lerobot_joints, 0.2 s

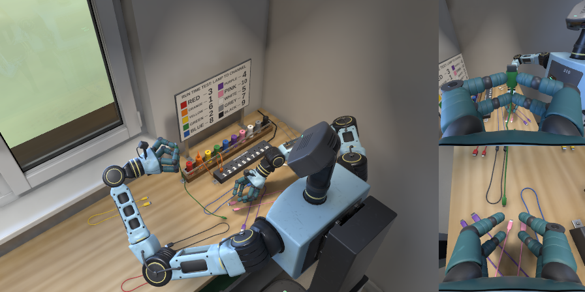R joints 72 56 -97 123 80 -34 74, 392 -23 75, 13 70 -71, 98 -18 0, 21, tips 19 -19 131, 19 19 131, -19 18 131, -19 -19 131. L joints 53 48 -12 88 146 -91 42, 435 208 466, -18 -98 0, -98 18 0, 10, tips 19 13 108, 19 -13 108, -19 -7 109, -19 7 109. Torso joints 676. Base. Camera -286 624 1294, 56 -44 -70, -64 -77 -2
{"right_j1.pos": 71.8, "right_j2.pos": 55.8, "right_j3.pos": -96.7, "right_j4.pos": 123.5, "right_j5.pos": 80.1, "right_j6.pos": -33.6, "right_j7.pos": 74.4, "right_grip.pos": 19, "right_thumb_x.pos": 18.6, "right_thumb_y.pos": -18.8, "right_thumb_z.pos": 130.9, "right_index_x.pos": 18.6, "right_index_y.pos": 18.6, "right_index_z.pos": 130.8, "right_middle_x.pos": -18.6, "right_middle_y.pos": 18.5, "right_middle_z.pos": 131.2, "right_ring_x.pos": -18.6, "right_ring_y.pos": -18.8, "right_ring_z.pos": 131.0, "left_j1.pos": 53.2, "left_j2.pos": 48.4, "left_j3.pos": -12.2, "left_j4.pos": 87.9, "left_j5.pos": 146.4, "left_j6.pos": -91.2, "left_j7.pos": 42.3, "left_grip.pos": 9, "left_thumb_x.pos": 18.6, "left_thumb_y.pos": 13.0, "left_thumb_z.pos": 108.3, "left_index_x.pos": 18.6, "left_index_y.pos": -13.4, "left_index_z.pos": 108.0, "left_middle_x.pos": -18.6, "left_middle_y.pos": -6.5, "left_middle_z.pos": 109.2, "left_ring_x.pos": -18.6, "left_ring_y.pos": 6.7, "left_ring_z.pos": 109.3, "t1.pos": 675.9, "forward.pos": 0.0, "left.pos": 0.0, "turn_left.pos": 0.0}

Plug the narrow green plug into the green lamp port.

{"right_j1.pos": 71.9, "right_j2.pos": 55.8, "right_j3.pos": -96.7, "right_j4.pos": 123.5, "right_j5.pos": 80.2, "right_j6.pos": -33.6, "right_j7.pos": 74.2, "right_grip.pos": 19, "right_thumb_x.pos": 18.6, "right_thumb_y.pos": -18.8, "right_thumb_z.pos": 130.9, "right_index_x.pos": 18.6, "right_index_y.pos": 18.5, "right_index_z.pos": 130.8, "right_middle_x.pos": -18.6, "right_middle_y.pos": 18.6, "right_middle_z.pos": 131.4, "right_ring_x.pos": -18.6, "right_ring_y.pos": -18.8, "right_ring_z.pos": 131.0, "left_j1.pos": 53.1, "left_j2.pos": 48.4, "left_j3.pos": -12.2, "left_j4.pos": 88.1, "left_j5.pos": 146.3, "left_j6.pos": -91.0, "left_j7.pos": 42.3, "left_grip.pos": 0, "left_thumb_x.pos": 18.6, "left_thumb_y.pos": 11.7, "left_thumb_z.pos": 107.8, "left_index_x.pos": 18.6, "left_index_y.pos": -10.2, "left_index_z.pos": 106.2, "left_middle_x.pos": -18.6, "left_middle_y.pos": -1.6, "left_middle_z.pos": 106.0, "left_ring_x.pos": -18.6, "left_ring_y.pos": 1.8, "left_ring_z.pos": 106.0, "t1.pos": 675.9, "forward.pos": 0.1, "left.pos": 0.1, "turn_left.pos": 0.0}
